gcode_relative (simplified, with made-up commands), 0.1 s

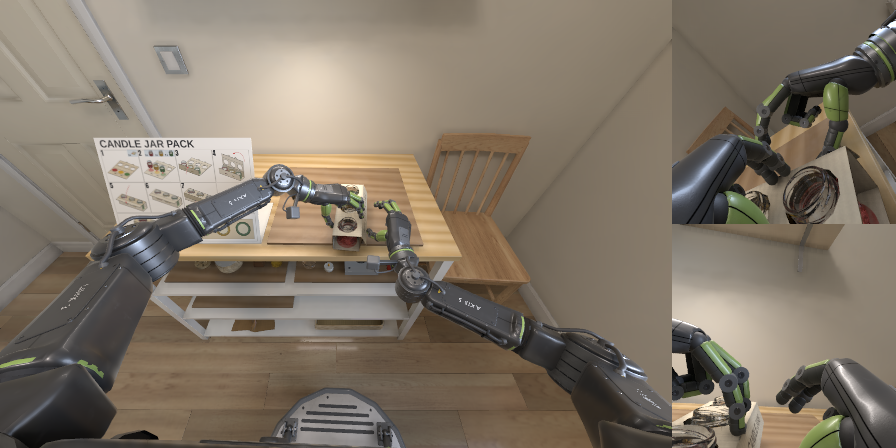R 569 -93 81, 77 43 -47, 62 -33 71, 62, tips 15 8 124, 24 85 125, 6 85 125, -10 40 66, -21 39 60. L 570 -10 76, 9 -35 -93, -20 91 -36, 73, tips 15 -2 124, 23 -90 126, 6 -91 125, -10 -40 66, -21 -39 59. Base. Head 2 46. Camera 104 2 532, 70 2 -72, 4 -100 0

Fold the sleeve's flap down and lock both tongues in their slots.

T1 G91 G1 X-0.2 Y1.3 Z0.0
T2 G91 G1 X0.0 Y0.0 Z0.0 A0.0 B0.0 C0.0 S58.0
